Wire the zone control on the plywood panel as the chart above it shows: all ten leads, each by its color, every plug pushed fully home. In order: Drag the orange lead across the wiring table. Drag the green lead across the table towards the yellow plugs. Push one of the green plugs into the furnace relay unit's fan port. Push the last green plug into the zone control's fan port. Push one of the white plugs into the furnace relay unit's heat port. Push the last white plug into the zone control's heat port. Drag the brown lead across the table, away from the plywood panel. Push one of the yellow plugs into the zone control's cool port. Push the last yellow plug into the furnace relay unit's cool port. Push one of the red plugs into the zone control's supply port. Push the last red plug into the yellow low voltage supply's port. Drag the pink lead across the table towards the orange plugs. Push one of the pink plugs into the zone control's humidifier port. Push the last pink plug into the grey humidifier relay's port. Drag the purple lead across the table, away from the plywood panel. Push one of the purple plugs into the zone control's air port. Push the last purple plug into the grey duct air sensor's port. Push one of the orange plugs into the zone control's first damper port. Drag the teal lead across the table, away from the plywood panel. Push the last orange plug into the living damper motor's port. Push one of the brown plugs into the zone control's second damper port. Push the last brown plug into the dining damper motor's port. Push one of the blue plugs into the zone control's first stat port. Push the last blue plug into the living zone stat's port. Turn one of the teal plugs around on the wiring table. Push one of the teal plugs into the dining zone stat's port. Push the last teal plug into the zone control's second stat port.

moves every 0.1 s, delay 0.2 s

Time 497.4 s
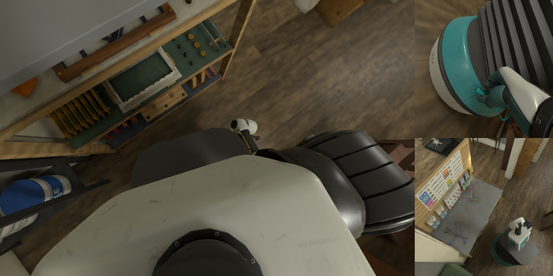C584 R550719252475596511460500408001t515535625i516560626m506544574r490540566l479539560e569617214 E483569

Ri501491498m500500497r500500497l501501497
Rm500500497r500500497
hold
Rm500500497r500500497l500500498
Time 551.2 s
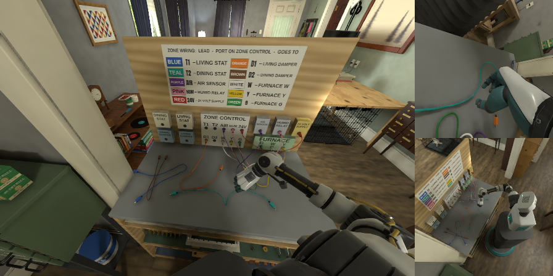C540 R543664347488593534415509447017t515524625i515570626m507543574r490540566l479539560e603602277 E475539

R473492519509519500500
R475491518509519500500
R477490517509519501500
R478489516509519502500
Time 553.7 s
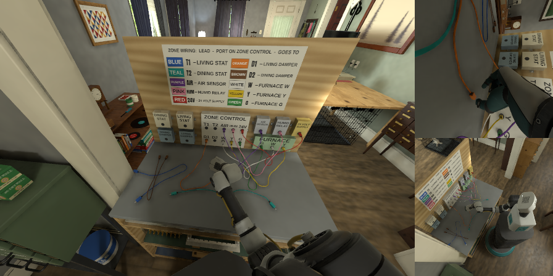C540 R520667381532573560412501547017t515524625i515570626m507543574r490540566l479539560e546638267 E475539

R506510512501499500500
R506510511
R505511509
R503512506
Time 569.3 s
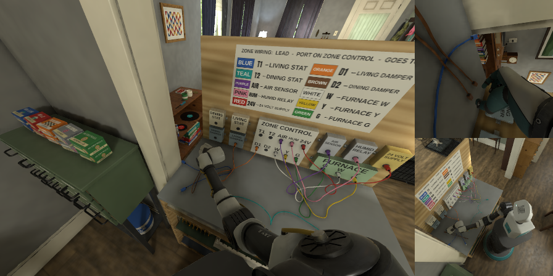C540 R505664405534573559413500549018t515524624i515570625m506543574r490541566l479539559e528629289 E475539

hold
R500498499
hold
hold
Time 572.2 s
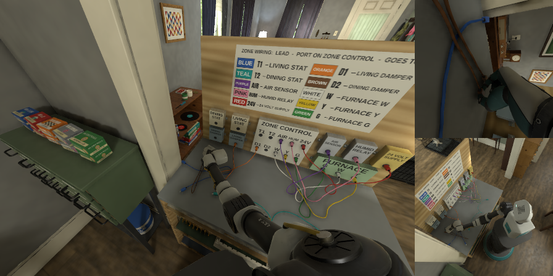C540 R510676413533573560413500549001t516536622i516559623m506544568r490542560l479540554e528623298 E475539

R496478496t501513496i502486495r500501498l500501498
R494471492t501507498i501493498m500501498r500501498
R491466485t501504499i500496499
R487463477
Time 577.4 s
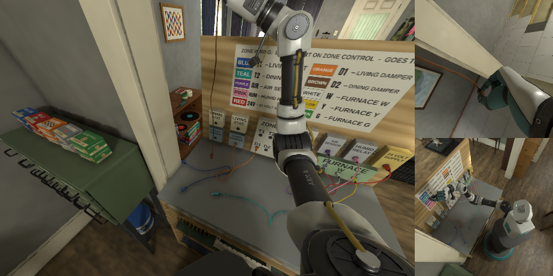C540 R512486388454471584425462445001t515536623i516559625m507545563r490543556l478542551e565576325 E475539

B490490465
R504497495 B486486449
B483483438
B481482432
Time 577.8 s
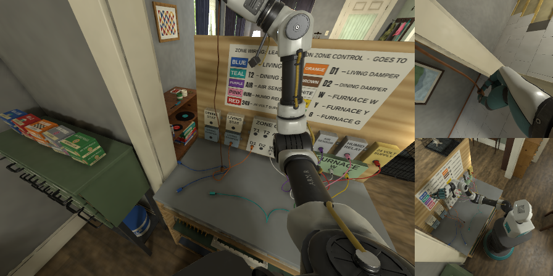C540 R512486388454471584425462445001t515536623i516559625m507545563r490543556l478542551e567576324 E475539

B481481431
B483483438
B486486448
B490490462
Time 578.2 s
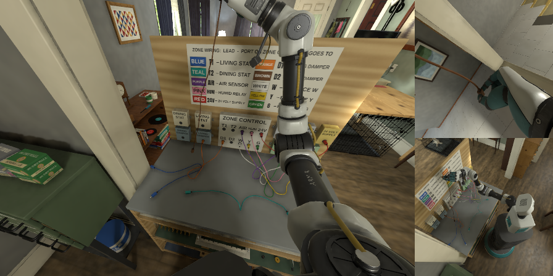C540 R512485388454470584425462445001t515536623i516559625m507545563r490543556l478542551e564576325 E475539

B495495480
hold
hold
hold
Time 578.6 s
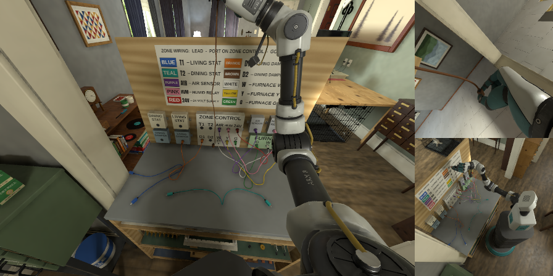C540 R511485388454470584425462445001t515536623i516559625m507545563r490543556l478542551e562576326 E475539

hold
hold
hold
hold
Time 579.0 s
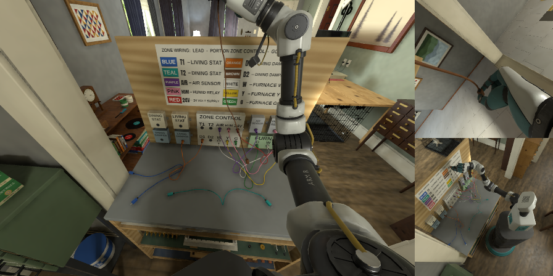C540 R512485388454471584425462445001t515536623i516559625m507545563r490543556l478542551e565576325 E475539

hold
R498498498
hold
hold
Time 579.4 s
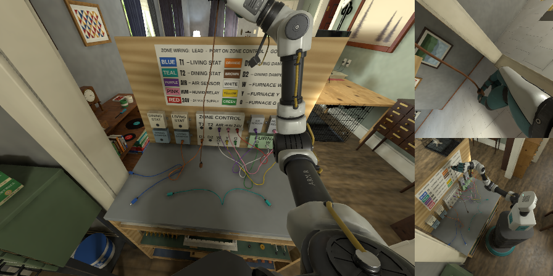C540 R512485388454471584425462445001t515536623i516559625m507545563r490543556l478542551e564576325 E475539

hold
hold
hold
hold
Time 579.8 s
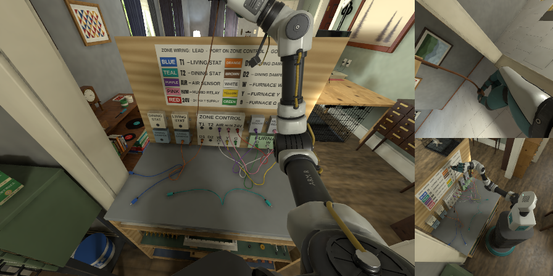C540 R512485388454471584425462445001t515536623i516559625m507545563r490543556l478542551e565576325 E475539

hold
hold
hold
hold
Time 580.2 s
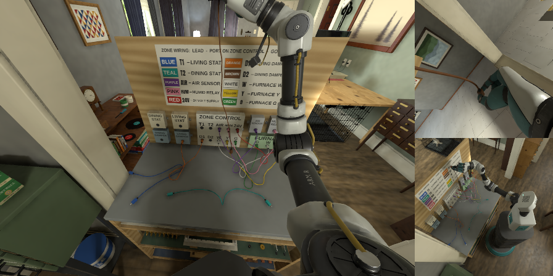C540 R512485388454471584425462445001t515536623i516559625m507545563r490543556l478542551e565576325 E475539

hold
hold
hold
hold
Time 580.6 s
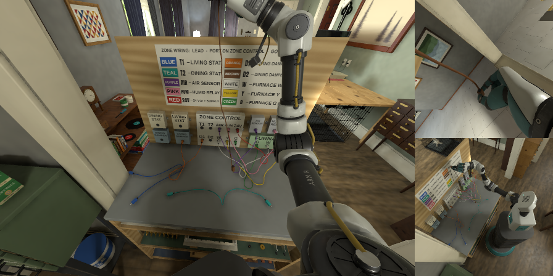C540 R512485388454471584425462445001t515536623i516559625m507545563r490543556l478542551e565576325 E475539

R495499499
R480501501500497501500
R461504504499493503500
R445506506498490504500
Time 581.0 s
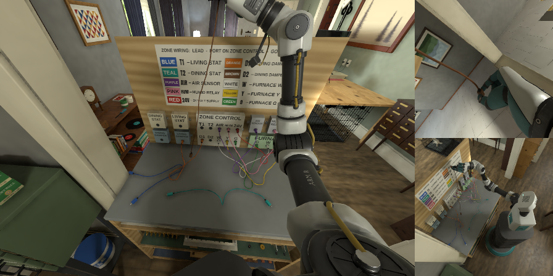C540 R512486388454471584425462445001t515536623i516559625m507545563r490543556l478542551e564576325 E475539

R439506507498490504500
R438506506498490503500
R440506505498491503500
R441506504497492503500i502490497
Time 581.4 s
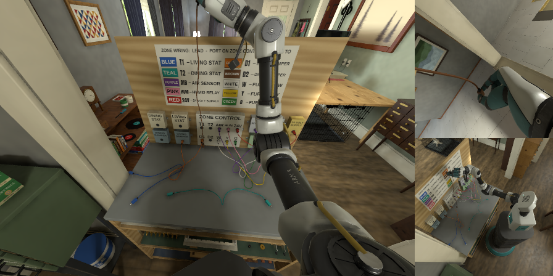C540 R494488391446470579433458439001t515536623i516559625m507545563r490543556l478542551e548578328 E475539

R441506504497492503500
R441506504497493503500t502510497i502489496
R439507505496493503500t502509498i501491497
R439506505496495502500t502510497i501490496
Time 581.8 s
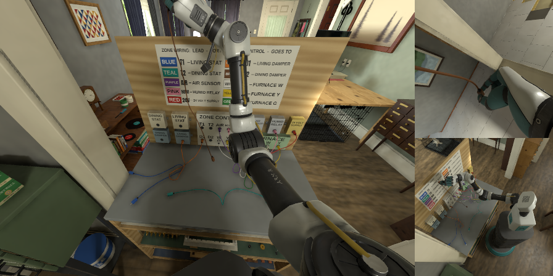C540 R472491393439470573442453433001t515536623i516559625m507545563r490543556l478542551e529577328 E475539

R439506505495495502500t501510497i501491497
R440506504495496502500t502512496i502489496
R440507504494497502500t502515495i502487495
R440508503494498501500t502517494i502484494
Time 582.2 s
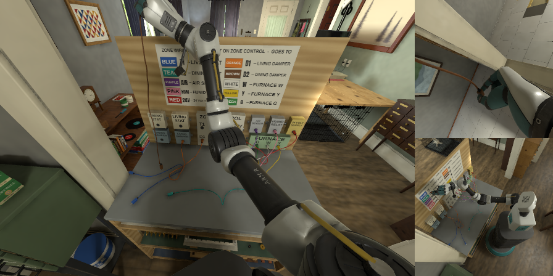C540 R448494396434472570449448431001t515535624i516558625m507545563r490543556l478542551e514572325 E475539

R442511502493498501500t503519493i503482493
R446518501492498500500t503521492i504480492
R454527499491497498500t503522491i504479491
R469539494492494496500
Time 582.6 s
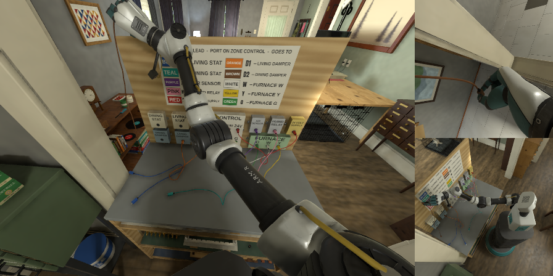C540 R426498399432476569453441434001t515536624i516558625m507545563r490543556l478542551e502563322 E475539

R486547488493490494500
R502551480494487493500t505515494i501486494
R512546474495487492500t505512496i501488496
R518544471496489491500t504515495i501486495
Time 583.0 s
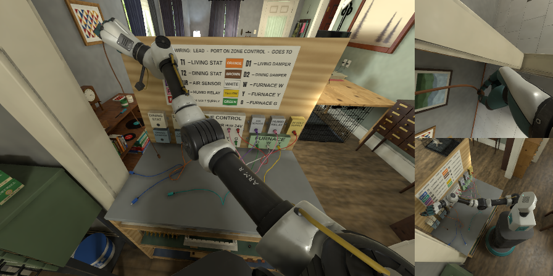C540 R412513397426486566456436437000t514536624i517558625m507545563r490543556l478542551e498564319 E475539

R521541471496492490500t503518493i502483493
R524542472496495489500t502520492i503481492
R527542473495498489500t503522491i504479490
R531544476495501488500
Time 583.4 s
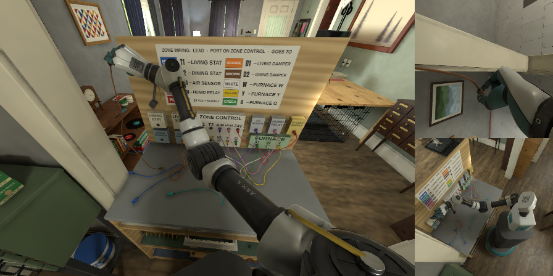C540 R418531387417499555458437435001t516536624i516559625m507545563r490543556l478542551e501583317 E475539

R533544479494503487500i504479491
R535543483494505486500
R534540486494506487500
R523525491497505491500
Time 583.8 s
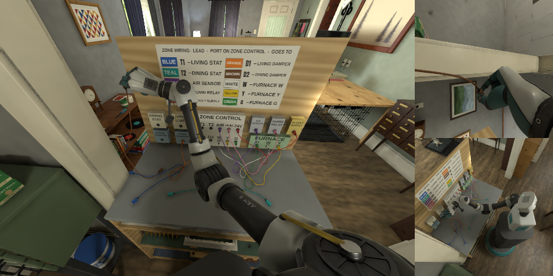C540 R429549379418515555448440439001t516536624i516558625m507545563r490543556l478542551e506601310 E475539

R510511496
R501500498
Rt501515495i502485495
Rt501509497i501491497
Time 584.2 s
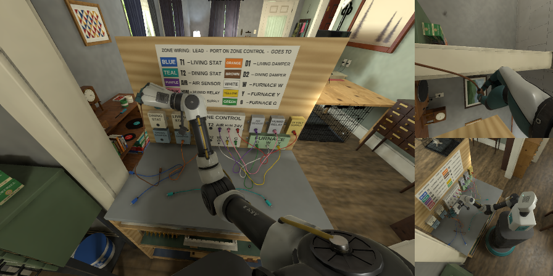C540 R438560376424528559438444446000t516536624i516558625m507545563r490543556l478542551e510610306 E475539

hold
hold
hold
R514514496498503495500
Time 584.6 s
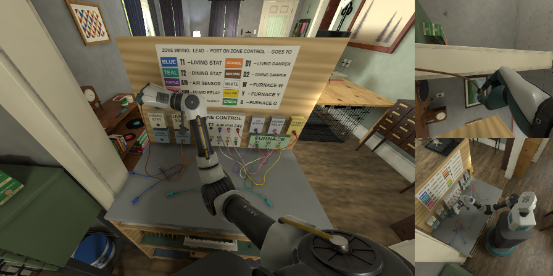C540 R439560376424528559437444446001t516536624i516559625m507545563r490543556l478542551e511610306 E475539

R528530495496506490500
R539542495494509486500
R541541497494510486500t501510497i502489496
R540541499495510486500t501513496i502487495
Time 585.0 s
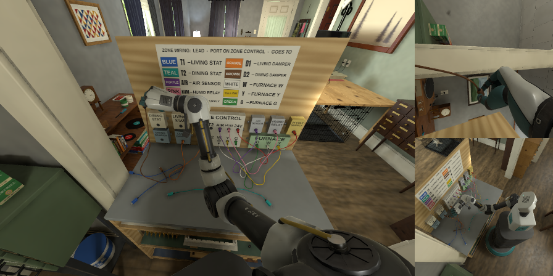C540 R444566375428534561432446449001t516536624i516559625m507545563r490543556l478542551e514613304 E475539

R539540502495510486500t501515494i502485494
R539541505495511486500t501514496i502488496
R539539507495511486500t501516495i502486495
R539540509495512486500t501513496i502488496
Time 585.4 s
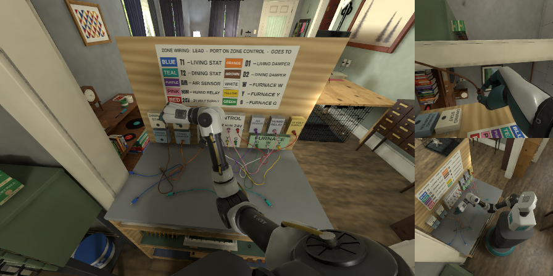C540 R460583375444550566418457463001t516536624i516558625m507545563r490543556l478542551e524621300 E475539

R540539511495512486500t501510496i502489496
R539539513496512486500t501509497i502490497
R539538515496511486500t501510496i502489496
R538538517496511487500
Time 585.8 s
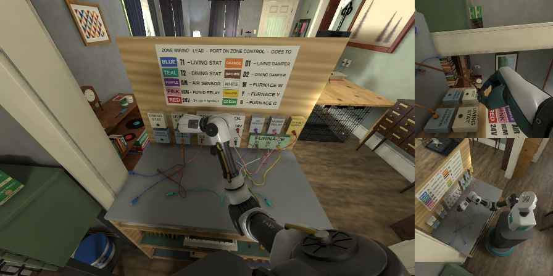C540 R476599379464563569407470478001t515536624i516559625m507545563r490543556l478542551e534625296 E475539

R538538519496512487500t501509497i501491497
R537538521497512487500
R534538522497512488500t501511497i501490497
R527541527498509490500t501513496i502487496
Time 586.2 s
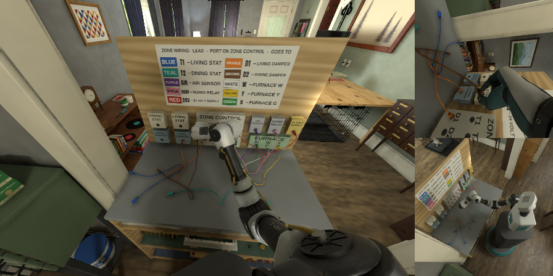C540 R492615386486571569401486494001t515535624i516558625m507545563r490543556l478542551e542626295 E475539

R518541531499506494500t502515495i503485494
R510542536500503497500t502517494i503482493
R505541537t502520492i503481491
R502538535t502522491i504479491
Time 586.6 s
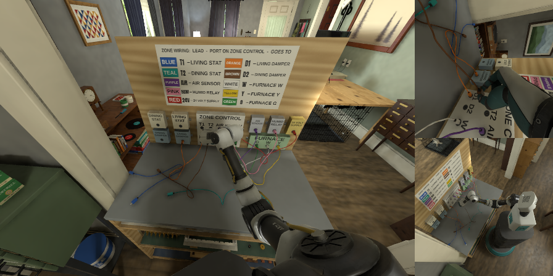C540 R503631396503574567400499506001t516536624i516559625m507545563r490543556l478542551e544626295 E475539

R501534532
R500528526
R499522521
R499515514
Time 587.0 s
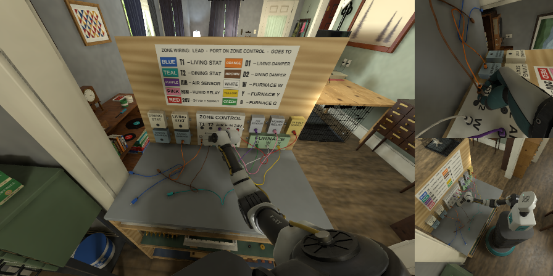C540 R506646410505574567400500507000t516536624i516558625m507545563r490543556l478542551e541621301 E475539

R499509510
R499504504
Rt501515495i502485494
R499498499t500508497i501491497
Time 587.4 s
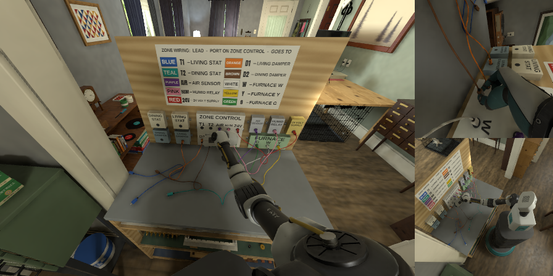C540 R506654417505574567400500507000t515536624i516558625m507545563r490543556l478542551e538617306 E475539

Rt501509497
hold
hold
hold
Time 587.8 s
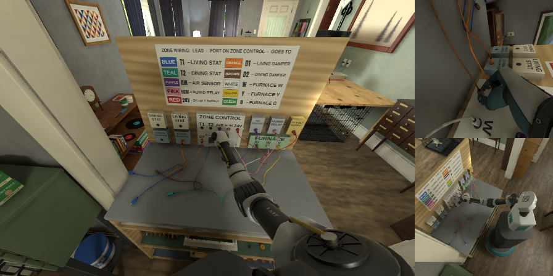C540 R506655418505574567400500507001t515536624i516559625m507545563r490543556l478542551e537616307 E475539

hold
R500497499
R501497499
hold
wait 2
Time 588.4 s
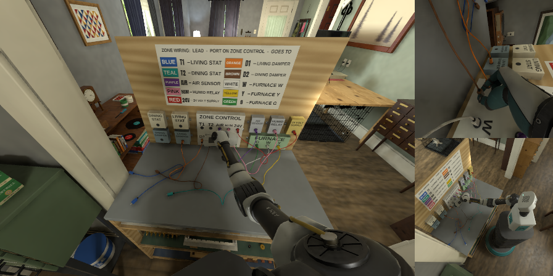C540 R506654418505574567400500507001t515536624i516559625m507545563r490543556l478542551e538616307 E475539

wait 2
R500498502497501500500
R500498506495501500500
R500497508493502500500
R500498507493502500500
R500497506
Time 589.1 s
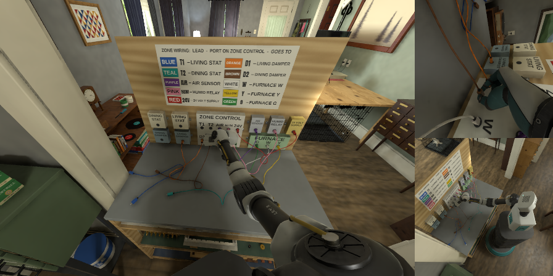C540 R506655419505576565400500508001t515536624i516559625m507545563r490543556l478542551e537614309 E475539

R500497505498500500500
R500497505
R501497506
R501497506
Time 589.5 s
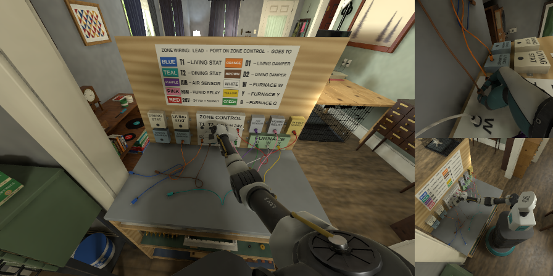C540 R507655422506580560400500510001t515536624i516559625m507545563r490543556l478542551e534608314 E475539

R501497505500499500500
R501497505t499510497i502490496
R501497506501499500500t499513496i502487495
R501497506501499500500t499515495i503485495
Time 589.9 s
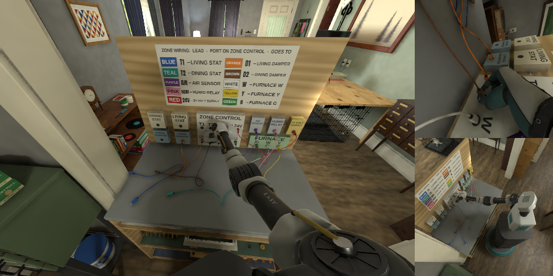C540 R507655424506580559400500509001t517536624i516559625m507545563r490543556l478542551e533603317 E475539

R501497506t499517494i503483494
Rt498519492i503481492
Rt497521491i503478490
hold
